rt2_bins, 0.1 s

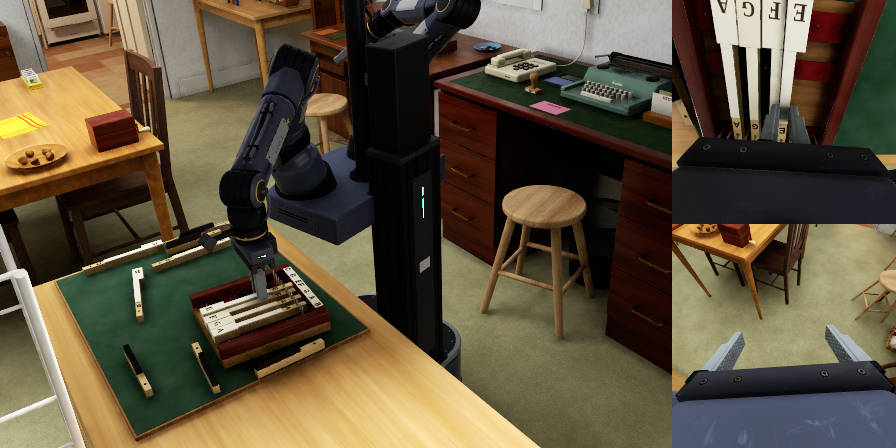R 296 -308 247, 80 14 -59, 23 -97 9, 110. L -262 586 65, 0 0 -100, 93 -36 0, 12. Base. Camera -1220 1289 844, 63 -61 -48, -73 -68 -9

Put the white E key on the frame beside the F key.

0 128 128 128 128 128 128 0 128 128 128 128 128 128 204 128 128 128
